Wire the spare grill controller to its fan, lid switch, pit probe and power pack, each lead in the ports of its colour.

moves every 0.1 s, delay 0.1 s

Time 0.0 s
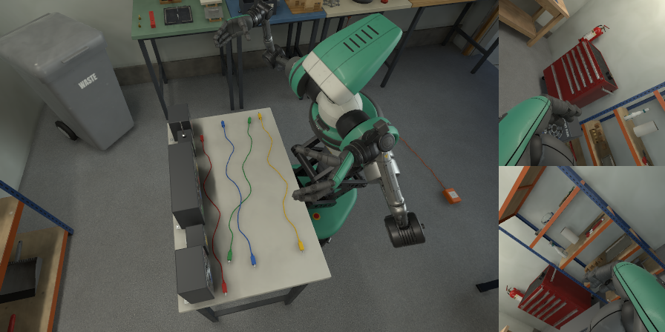C557 R486637481494508401400507506096t515488623i521606624m504606625r487607622l472604602e532709560 L531640341401506514512477596096t515512623i521394624m504394625r487393622l472396602e619699325

hold
R501496500 L501496500
R503489501e499492498 L503489501e497493501
R504481502500500501500e500485497 L504480502500500501500e495488503
R504473502e502477498 L504473502e495481504
R502471501e503472501 L502471501e496476503
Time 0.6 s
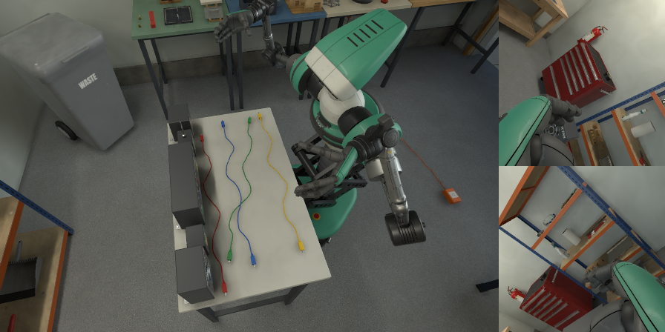C557 R487632482494508400400506506096t515488623i521606624m504606625r487607622l472604602e531706560 L532634341401505514512477597096t515512623i521394624m504394625r487393622l472396602e618696325

R500472500e504471501 L500472500e496476503
R499475499500500500500e504474501 L499475499e495479504
R499477499e505476500 L498478499e495482504
R499478500e505476500 L499478500e494483505
R499477500e505475501 L499477500e492483505
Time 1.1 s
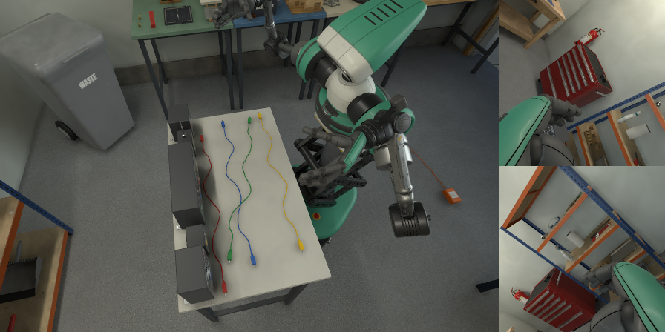C557 R487618482495508400400506506096t515488623i521606624m504606625r487607622l472604602e533692560 L532621341401505514512477596096t515512623i521394624m504394625r487393622l472396602e616685327

R499480499e504477500 L499480500e491486506
R498483499e503480499 L497483499e489489507
R497489498500500499500e503486497 L497489498500500499500e489495509
R497495499e502493497 L497496499e488501507
Re500498499 Le492504505
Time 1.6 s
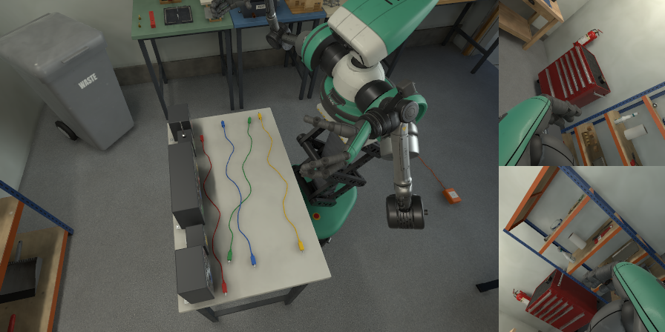C557 R486610481495508400400507506096t515488623i521606624m504606625r487607622l472604602e535681560 L531612341401505514512477596096t515512623i521394624m504394625r487393622l472396602e611679330

L499502500
hold
hold
hold
B500503498
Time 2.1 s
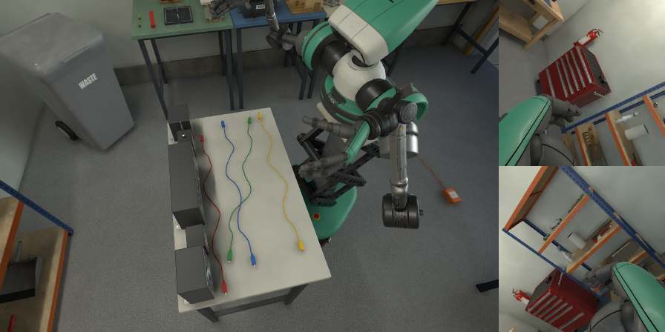C557 R485610481495508400400507506096t515488623i521606624m504606625r487607622l472604602e535681560 L531613341401506514512477596096t515512623i521394624m504394625r487393622l472396602e609680331

B499511492
B498524483
B497536475
B497546468
B497551465
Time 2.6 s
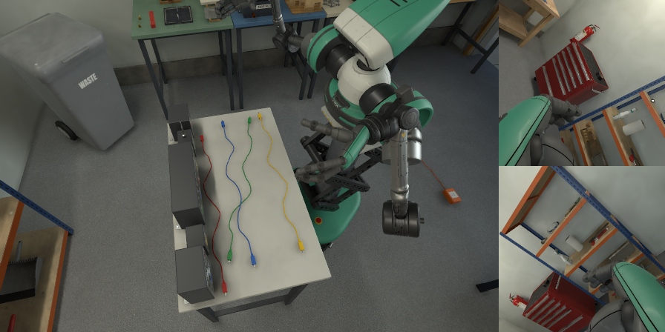C557 R491610479490508401401507511096t515488623i521606624m504606625r487607622l472604602e543681555 L529612337402506519517477596096t515512623i521394624m504394625r487393622l472396602e608680324

B497553463
B497549465
B497543469
B498533476
B498522484
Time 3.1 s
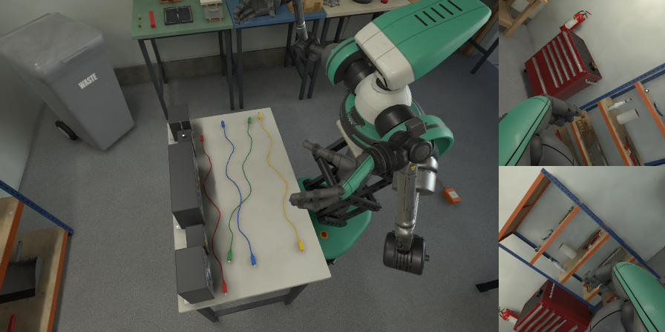C557 R506610469478508403403506523096t515488623i521606624m504606625r487607622l472604602e566681540 L527613323405505530528476593096t515512623i521394624m504394625r487393622l472396602e602680303

hold
hold
hold
hold
hold
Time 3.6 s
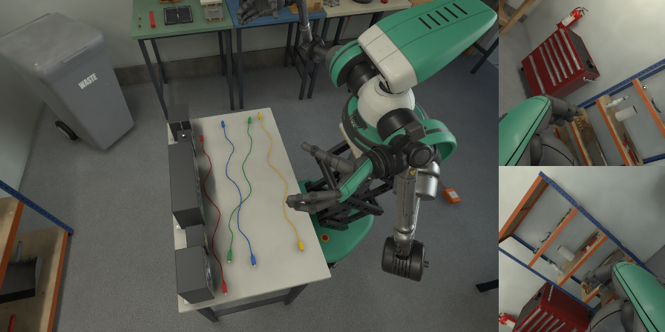C557 R507610469476508403403507525096t515488623i521606624m504606625r487607622l472604602e571681536 L525612323406506532530477593096t515512623i521394624m504394625r487393622l472396602e601680298

hold
hold
L500499501
hold
hold
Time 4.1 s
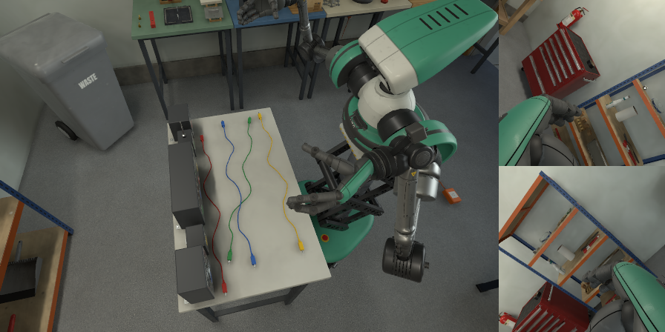C557 R508610468476508403403507525096t515488623i521606624m504606625r487607622l472604602e571681536 L526613322405506532530477592096t515512623i521394624m504394625r487393622l472396602e601680298

hold
Lm500502500
Li498500500m500519499r500511501l500502501
Li496500500m500544485r500542494l502524507
Li495500500m502555462r502563467l506554496
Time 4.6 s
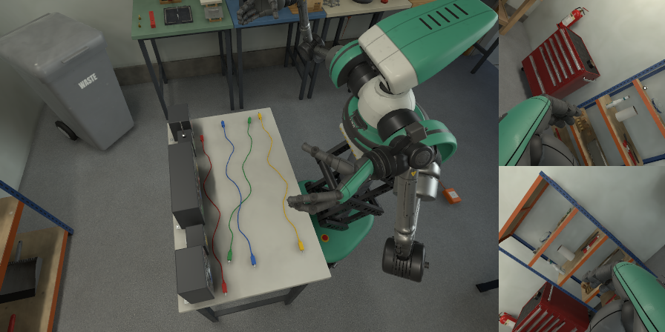C557 R508610468476508403403507525096t515488623i521606624m504606625r487607622l472604602e571681536 L526613322405506532530477592096t515512623i520394624m504407625r487401622l472398603e601680298

Lm502540457r503550448l507561468
Li498500500m502517469l505538455
Ll501511465
Lm500501494l500500486
Lm500500496r500499495l501500495
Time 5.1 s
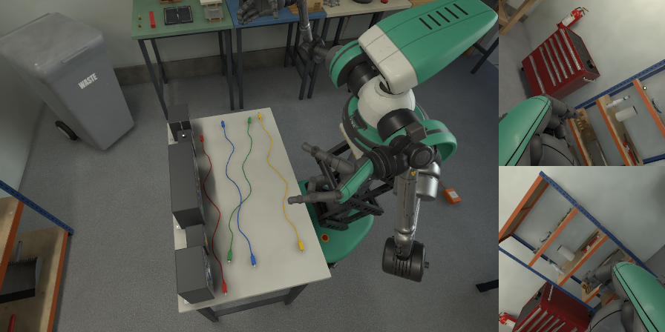C557 R508610468476508403403507525096t515488623i521606624m504606625r487607622l472604602e571681536 L526613322405506532530477592072t515512623i515395624m506456578r490460571l478462564e601680298

Rm500498500 Ll501499497
Ri498500500m500481499r500489501l500498501 Lr500500498l501500498
Ri496500500m500456485r500458494l502476507 Lr500500499l500499499
Ri495500500m502445462r502437467l506446496
Rm502460457r503450448l507439468
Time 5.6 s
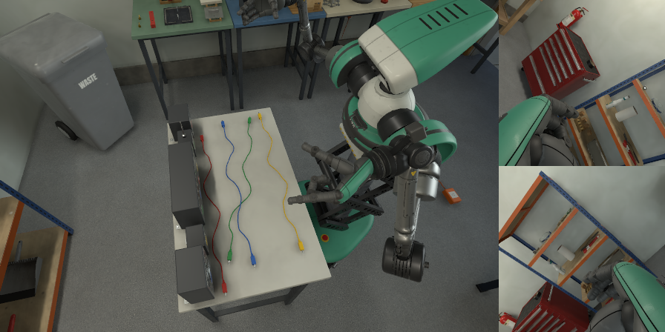C557 R508610468476508403403507525086t515488623i518605624m504572617r487576620l473588608e571681536 L526613322405506532530477592072t515512623i515394624m506456575r490460567l479462560e601680298

Ri498500500m502483469l505462455
Rl501489465
Rm500499494l500500486
R500500500i500499500m500500496r500501495l500501494
R494509498499498493500t500506501i500494501 L498503496496501498500t500494501i500505501
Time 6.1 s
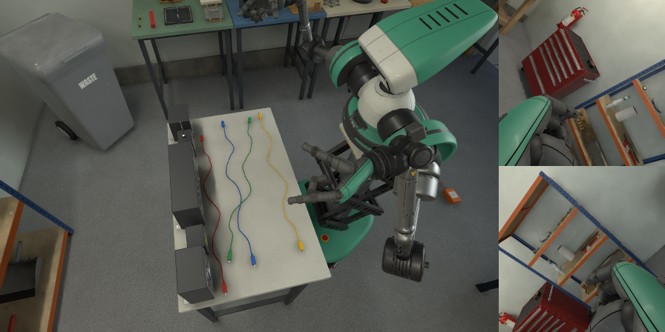C557 R508610468476508403403507525072t515488623i515605624m506543577r490539570l478538563e571681536 L526613322405506532530477592072t515512623i515394624m506456575r490460566l479461560e601680298

R485524496497496482500t500511501i500489501 L494507489491503495500t500489501i500511501
R479535494496494474500t500512501i500486501 L491511484487505493500t500488501i500512501
R479539494495494471500t500513500i500486500 L491512482485505492500t500487500i500513500
R481539495495495471500t500513500i500487500 L492513482485505493500t500488500i500513500
R483539496495496471500t500513500i500487500 L493513483485505493500t500487500i500513500
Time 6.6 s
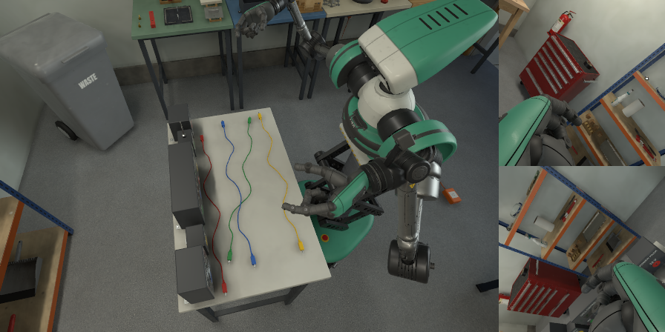C557 R500624466487508401410542515047t515504624i516587625m506544575r490540566l479539560e572679537 L522618316409521535534491594048t515496624i515411625m506456575r490460566l479461560e605681297

R486539497494498471500t500513500i500488500 L493515484485506494500t500487500i500513500
R488538497493499471500t500511500i500495500 L494516484484506494500t500489500i500511500
R489537497492501471500t500508500i500495500 L494517484484506495500t500492500i500505500
R490536497492502471500t500502499i500494499m500500499r500500499l500501499 L495517485484505496500t500498500i500503500
R491535497492502471500t501515497i502480496m500500497r500500497l501501498 L495519486484505496500t500498500
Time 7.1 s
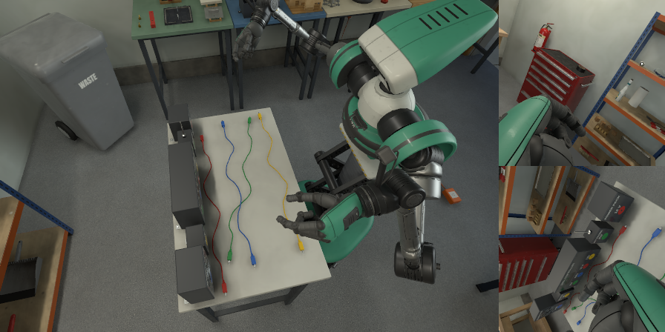C557 R493642464492501400442581505023t515520624i516574625m506544575r490540566l479539560e573676538 L519626308416539536544512589023t515480624i516427625m506456575r490460566l479461560e610684297

R492534497491503472500t500499500i499500500m501500500r500499500l501500500 L495521487484505496500t500498499i500504499m500500499l500500499
R492533497491504472500t501512498i501491498m500500499r500500499l500500499 L494523488483505497500t501488498i501513498m500500497r500500497l500500498
R493533497490505472500t499495501i498509502m500500502r500500501l500500501 L494525488483504498500t500497500i500503500m500500499r500500499l500500499
R493531497490506473500 L494527489483504498500t500491499i500507499m500500499r500500498l500500499
R493531497489506473500 L494528491483503498500t499505501i499493501m500500502r500500502l500500501
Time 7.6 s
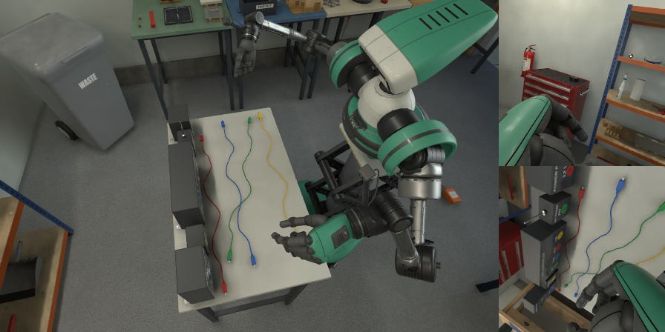C557 R489659463483490402487599492013t516527623i516566625m506544574r490540565l479539559e572676538 L517638301421553529552534578013t516473624i516435625m506457573r490460565l479461559e615691299

R493529497488507474500t500497501i500503500 L493529492483503498500
R493528497488507474500 L492530493483503498500
R493527497487508474500 L491530494483502498500
R493526497487508475500 L491531495483502498500
R492525497486509475500 L490531496483502498500t500501500
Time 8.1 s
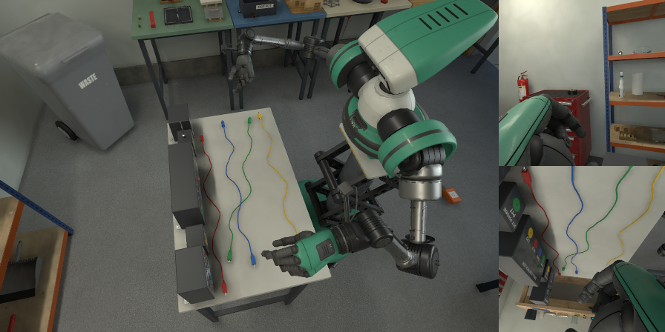C557 R484673462464481409530591470021t515522625i515572625m506544575r490540566l479539559e572682536 L513654296424563515557554563019t515477624i515429625m506457574r490460566l479461559e621699304

R491523497486509476500 L490532496483501498500
R490522498485510476500 L490532497482501498500
R490521498485511477500 L490532498482501498500e512506505
R490519498485512478500 L490532499483500498500e510504504
R490518497485513478500 L490532500483500497500e507505505
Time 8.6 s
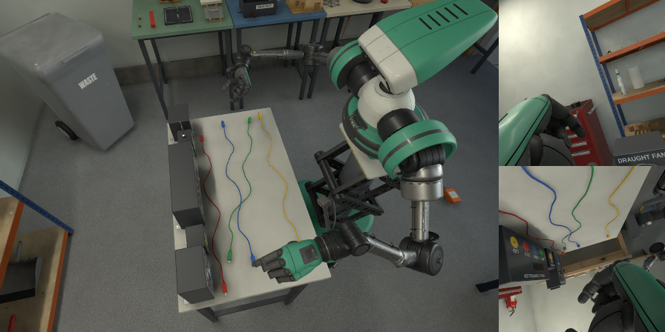C557 R478684461441479422555561442021t515522625i515572625m506544575r490540566l479539559e573689533 L508670294426567497560568542020t515478624i515429625m506457574r490460566l479461559e627703307

R489517497484514479500 L490532501483500496500e504505505
R489516496484515479500 L490532501483499495500
R489515496484516480500 L490532502484499494500
R490514495485517481500 L490530503484499494500
R490514494484517482500 L490529503484499493500
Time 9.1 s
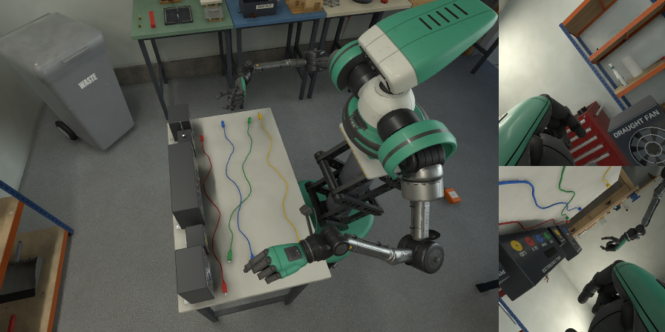C557 R472693460417487445552520417021t515522625i515572625m506544575r490540566l479539559e577696531 L503686294432569476565572522020t515478624i515429625m506457574r490460566l479461559e629706309

R490513493484518483500 L489529504485498492500
R491512492484519484500 L489529505485497491500
R492511491484521486500 L488528506486497490500
R493512491484522487500 L488526506486497490500
R493511491485522488500 L488525507487497489500
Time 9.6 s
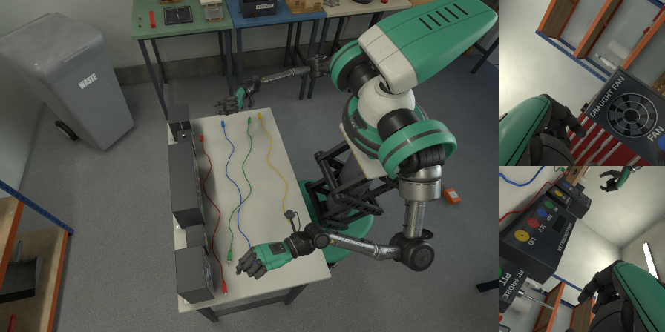C557 R466700458403502478522484404021t515522625i515572625m506544575r490540566l479539560e582702529 L497701295444569455575565507020t515478624i515429625m506457574r490460566l479461559e624709312

R493511491486523489500 L489524507487497488500
R493512491487525490500 L488523507488497488500
R492514491488526490500 L488521507489497487500
R492515490490526489500 L488521507490496487500
R491516489493526488500 L489520506490496486500
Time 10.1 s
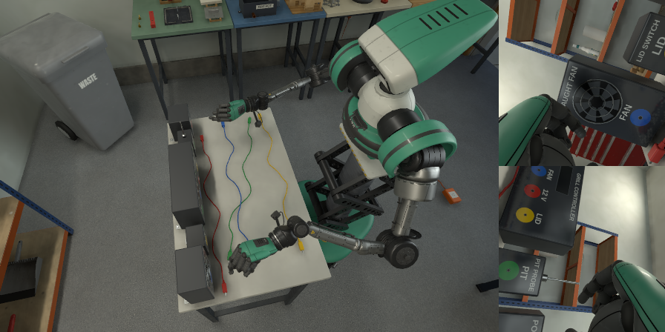C557 R462708455404521516477461411021t515522625i515572625m506544575r490540566l479539560e581709522 L492712298461568438587549499020t515478624i515429625m506457574r490460566l479461559e615711314

R490518488496526487500 L489520506490497486500
R487519487499526485500 L490518505491497485500
R486520487501525483500 L491518505492497485500
R485519488502524481500 L492516505493497485500
R485519490503523480500 L492515506493498484500
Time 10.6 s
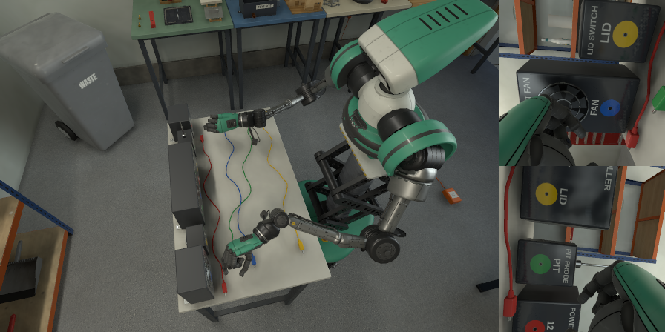C557 R457719451428544554432470433021t515522625i515572625m506544575r490540566l479539560e570719501 L487722301482564425597525498020t515478624i515429625m506457574r490460566l479461559e603712319

R487517491504522480500 L492513506494498484500
R492516491504521479500 L493513506494498484500
R496511493503515483500e475487466 L496509505496499488500
R499504497501507491500e486491486 L498504503498500494500
R500500501500502498500
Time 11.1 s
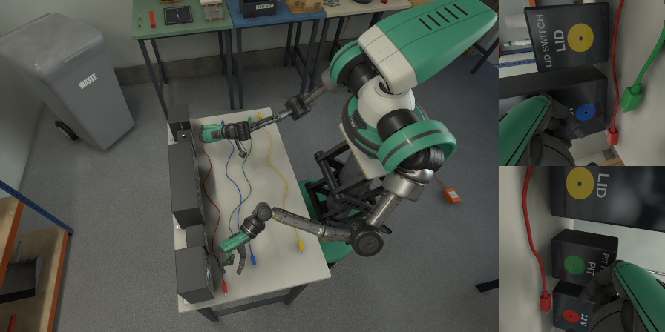C557 R454728447466558574409500459021t515522625i515572625m506544575r490540566l479539560e555716476 L485728303499558419600500500020t515478624i515429625m506457574r490460566l479461559e591710323

hold
L501499500
hold
hold
R496505502 L497504496
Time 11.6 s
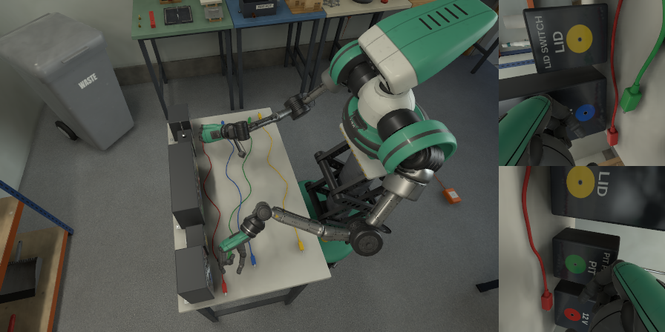C557 R454728447467558574409500459021t515522625i515572625m506544575r490540566l479539560e554715475 L485728303499558419600500499020t515478624i515429625m506457574r490460566l479461559e591710324

R490512505 L492509489
R485518507 L488515484
R483522507 L486519481
R486523506 L490521484
R492521505 L495521489
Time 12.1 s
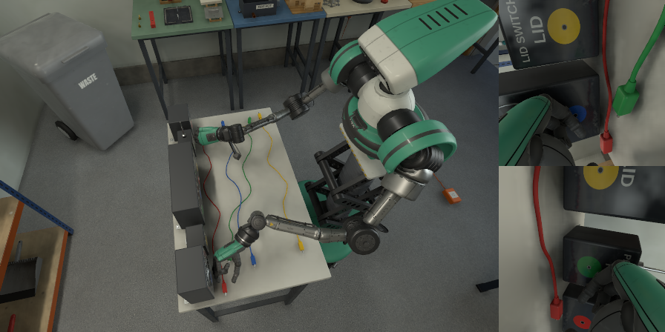C557 R448736450467558574409500459021t515522625i515572625m506544575r490540566l479539560e553714475 L480735297500558419600500500020t515478624i515429625m506457574r490460566l479461559e588709324

R497517504 L499517494499500500500
R500513504 L500514497
R499509502 L500508498500500500500i499499500
R500504501 L500504499i499498500
hold
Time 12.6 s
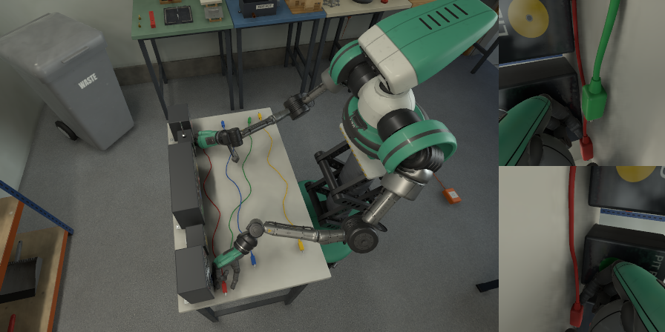C557 R447743452467558574409500459020t515522625i515571625m506544575r490540566l479539560e553715475 L479742294500558419600500500020t515478624i515429625m506457574r490460566l479461559e588710326

Rt500502500 Li500499500
Rt500506500i500496500 Lt500495500i500504500
Rt500506500
Rt500506500i500496500 Lt500495500i500504500
Rt500505500i499496500 Lt500496500i500505500
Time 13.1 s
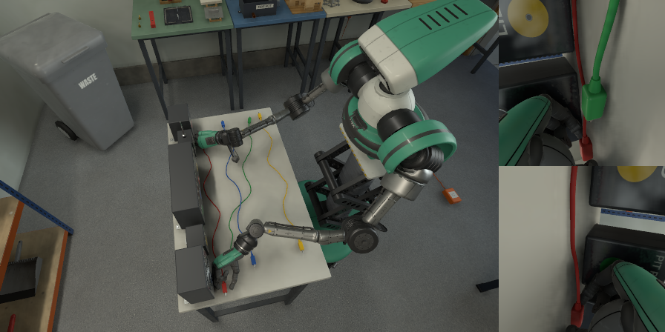C557 R447743452467558574409500459014t515527625i515568625m506544575r490540566l479539560e553715475 L479742294500558419600500499015t515474624i515432625m506457574r490460566l479461559e588710326

R500500500t500505500i499496500 Lt500496500
Rt500505500i500496500 Lt500496500i500505500
Rt500505500i500495500 Lt500496500i500505500
Rt500505500i500495500 Lt500496500i501505500
Rt501505500i501495500 Lt500496500i501506500
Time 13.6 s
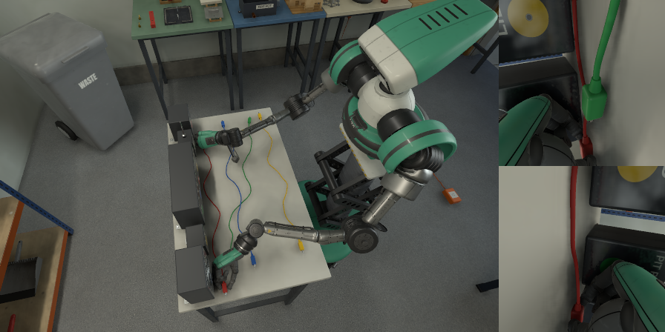C557 R447743452467558574409500459004t515534625i515563626m506544575r490540566l479539560e553715475 L479742294500558419600500500006t515468624i515437626m506457574r490460566l479461559e588710326

Rt501504499i501496499m500500499 Lt500496500i501506500
Rt501510496i501491497m500500497r500500498l500500498 Lt501497499i501505498r500500499
Rt502515494i502486495r500500497 Lt501492497i502510496m500500497r500500497l500499498
Rm500500497l501500497 Lt501488496i502512495l501500497
Rt502515495i503486495m500500497r500500497 Lt501492498i501507498m500500497r500500497l501499497
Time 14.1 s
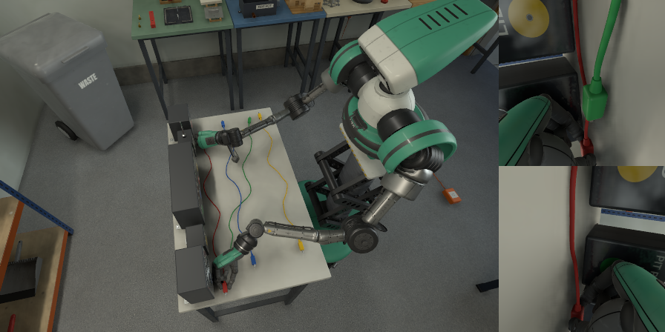C557 R447743452467558574409500459002t515536624i515561625m506544572r490540564l479539558e553715475 L479742294500558419600500500003t515466624i516441625m506456573r490460565l478461558e588710326

R501497500i502486495m500500497r500500497l501501498 L501498500t501492497i501508497m500500497r500500497l501499498e500497496
R502493500m500500497r500500497l500500498 L502494500t501494498i501505498m500500497r500500497l500500498
R503488501 L503488500m500500497r500500497l500500498
R504483501m500500497r500500497l500500498 L504483501i501505499m500500497r500500497l500500498
R505480501 L505479502m500500497r500499498l500499498
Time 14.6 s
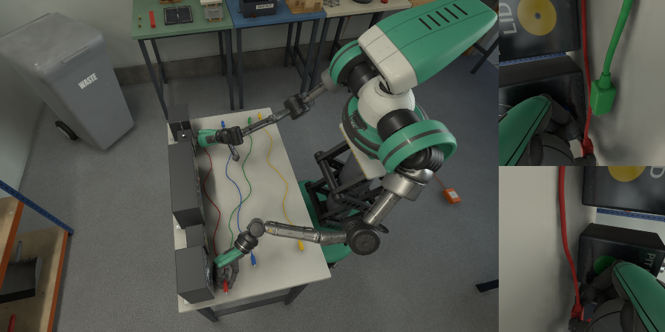C557 R447740452467558574409500459002t515536624i515561625m507544568r491540560l479540555e553715475 L480739294500558419600500500003t515467624i516440625m506456568r490460560l479460554e588709324

R506478501m500500497l500501498 L505477502
R504483501m500500497r499501498l500501498 L504483501
R502491501 L502491500
hold
Rm500501499r500502499l500501499
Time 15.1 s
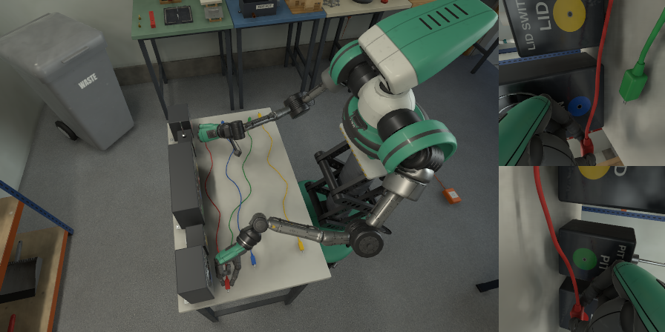C557 R449732452467558574409500459002t515536624i515561625m507544564r490541557l478541552e554715477 L482731295500558419600500500003t515466624i516440625m506456566r491459559l479459553e590708322

hold
R501499501500499500500 L501498503501501500500
R502497504497493498500 L503492514503507500500
R504495508495487497500 L505486527506513500500
R504492510494484496500 L505485536507517499500
R505493511494483496500 L503486540508518498500t501493498i500507498m500499499r499499499
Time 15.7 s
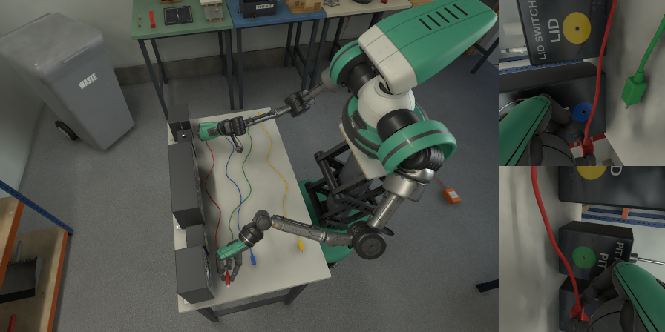C557 R450731453462561569413500451002t515536624i515561625m507545563r490542556l478542551e555716481 L482729300493561421600500491003t515466624i516440625m506456566r491459559l479459553e592708320

R504493511494483495500 L500490541508518498500t502491498i501508498m500499498l500499499
R503494511495483495500 L497493541507518498500t502490497i501510497m500499498r500499498
R503494511496483495500 L495496542506519498500t502488496i502511496m500500498r500499498l500499498
R503494511496483496500 L494498543505519497500t502487496i502512496
R503495512497483496500 L494498543505520498500i502513496
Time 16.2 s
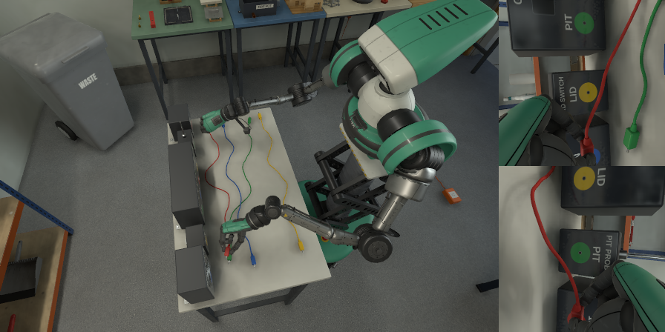C557 R451728458449570550431500428002t515536624i515561625m507545563r490542556l478542551e559714496 L482724321472570435592500460003t516466624i516441625m506455564r490458557l478458552e595708318

R503496513498482496500 L493500543504520498500t501489497i501510497
R503497513498482497500 L493501544503520498500t501490497i501509497
R502498513498482498500 L492501544501520499500t502489496i502511496
R502499513499482499500 L492501544500520500500t502487496i502512496
R501500514500482499500 L492502544500520501500
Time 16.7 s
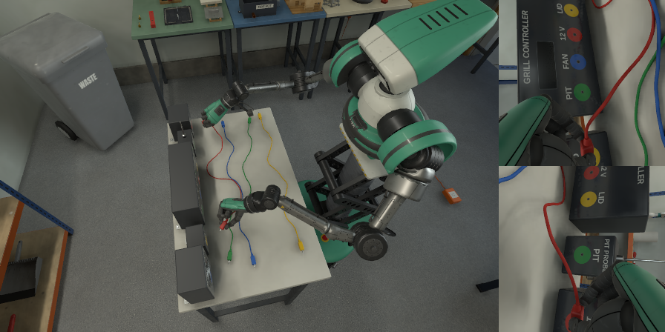C557 R452726463440574530456500410002t515536624i515561625m507545563r490542556l478542551e561708510 L478724344454574451573499431003t515466624i516441625m506455563r490457556l478458551e591707320

R501502513500482501500 L492501544499519502500t502486496i502512496
R499503513500482502500 L493502543498519503500
R498506512501482503500 L493502542498519505500
R496505510501482504500 L493502542498520506500
R495507507500482504500 L492502541498519506500
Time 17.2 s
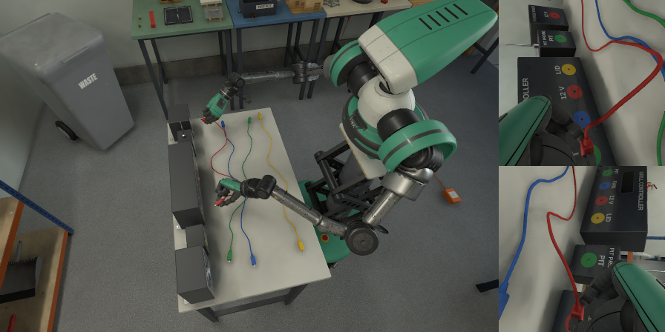C557 R451727469431572510486500401002t515536624i515561625m507545563r490542556l478542551e562702518 L473725366437571467546499411003t515466624i516441625m506455563r490457556l478458551e586706323

R494507506500482505500 L491503540498519506500
R493508504499482506500 L489505539499519507500
R492507503499483506500 L486507535499517508500
R492507502499483507500 L483510528500513506500
R492507501499484507500 L481512521500509504500
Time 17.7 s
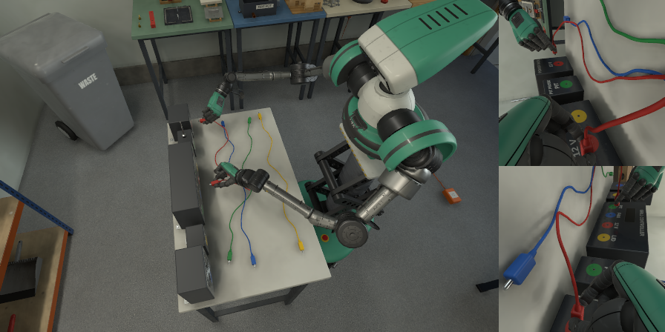C557 R448730471425565488516499401002t515536624i515561625m507545563r490542556l478542551e559702514 L467727387422561488515500401003t515466624i516441625m506455563r490457556l478458551e579705328

R491508500499488505500 L481512510
R491507499499492503500 L485511503t501489496i501510496
R494504498 L492506499t502488496i502512496
Lt501492497i501508497
Lt501495499i500504499
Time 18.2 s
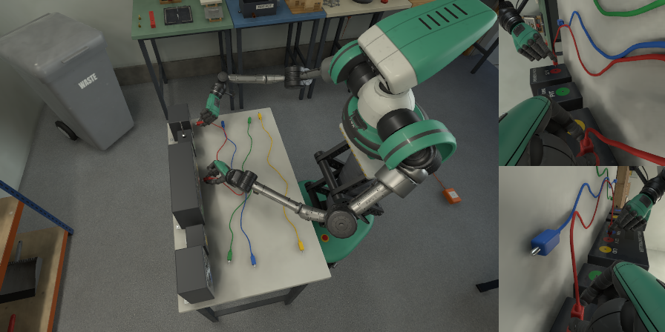C557 R444733470424558472534499406002t515536624i515561625m507545563r490542556l478542551e552701508 L459732393419559494507500400003t515466624i516441625m506455563r490457556l478458551e573704335

Lm500500501r500500501l501501501
hold
L499500501m500500502
R498498500500500501500 L498500502
R497498500 L497500502
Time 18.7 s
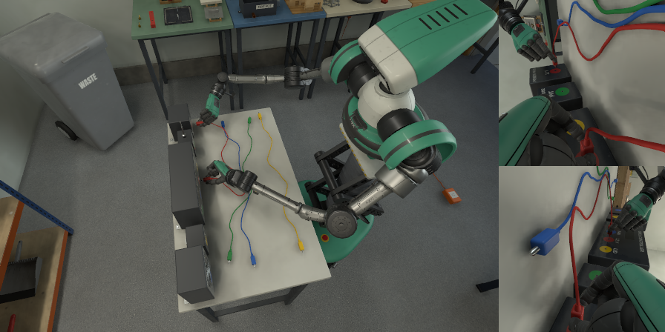C557 R444733470424559473533500406002t515536624i515561625m507545563r490542556l478542551e552701508 L459732393419559494508500400004t515467624i516440626m507455564r490458557l479459552e573704335

R496498500 L497500501500499500500
R497499499 L497500501
R496498499 L497499501
R496499499 L496499499
R496500499 L496499499
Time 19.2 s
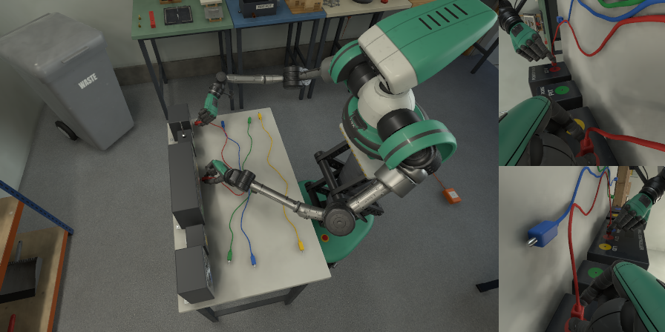C557 R442733470423558473533500406002t515536624i515561625m507545563r490542556l478542551e551701506 L457732394419559493508500400004t515467624i516440626m507455565r490458557l479459552e572703337

R496500498 L496500499
R496499499 L496500499
R497499499 L496500499
Lt500493498i501507498
R498500500 Lt499491497i501508497m500500499
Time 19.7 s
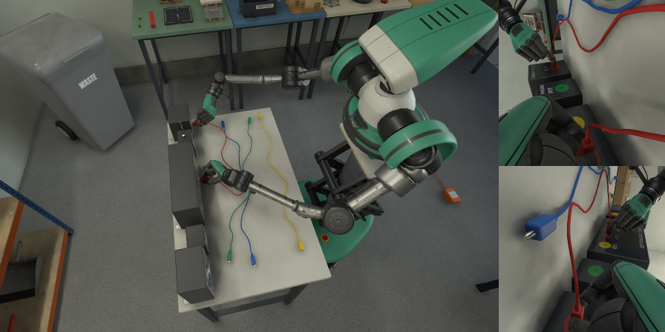C557 R440733470423558473534500406002t515536624i515561625m507545563r490542556l478542551e549700505 L456732393419559493508500400003t517466624i516440626m507455565r490458557l479459552e571702338

L498500499t499490497i501510497r500500499
Lt499489496i502511496m500500498l500499499
R498500500t502519493i503482494 L498500499t500484494i503517494m500500499
R495500500t504530486i506472487m500500501r500500501l500500501 L496500496500502500500t501473488i505527487l500500501
R493500500t504534483i506469484 L494500494500504500500t502469485i506531484l500500501
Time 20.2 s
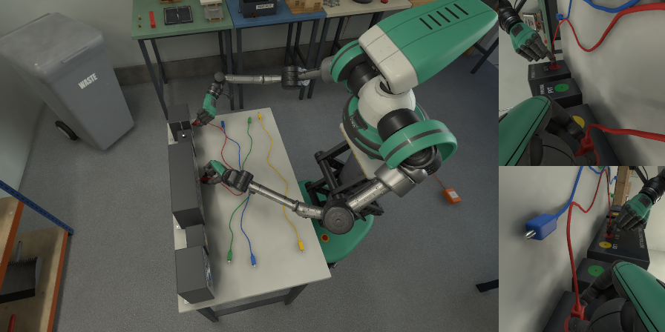C557 R440733470423558473534500406002t515536624i515561625m507545563r490542556l478542551e549700505 L456732393419559493508500400002t517465624i516441625m507455563r490458556l478458551e571702338

R491500500i506468484r500501500 L492500493t502469485i506532483
R490501500i507468483m500500499l501500499 L490500494l500500499
R489500499t504532484 L489500495
R488501499 L487500495r499499499
R486501498 L486501494
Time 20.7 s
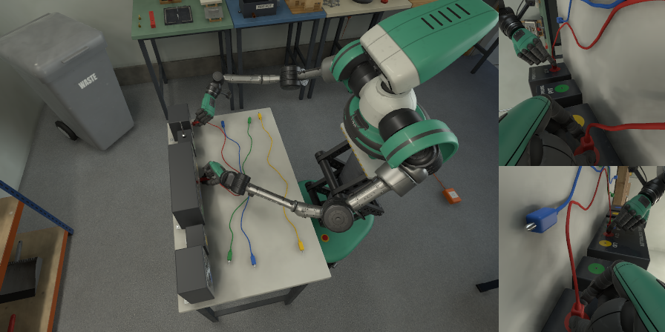C557 R439733470424558472534500406000t516538624i516561625m507545563r490543556l478542551e546698502 L455732392419559497504500400001t517464623i516441625m507455563r490458556l478458551e569701338

R486501498 L485501494
L488501494
hold
R489501499500501501500
hold
hold
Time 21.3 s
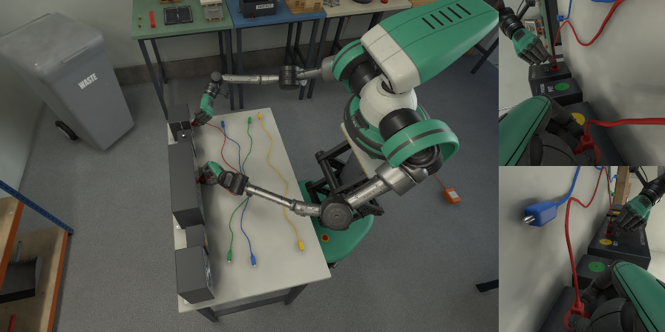C557 R437733469424558472534500406000t517539623i515562625m507545563r490543556l478542551e544696501 L453732392419559497504500400000t518463623i516440625m507455563r489457556l478458551e568700340

R494501499 L493501496
R501501500t502529486i506468485 L500501500t501472487i505532484m500500499
R503501501t501515495i503484495 L502501501t500486495i502516494
R501500500t501500500i500501500 Lt501500500i500499500m500500501
Rt501500500 L500500499t501500500m500500501
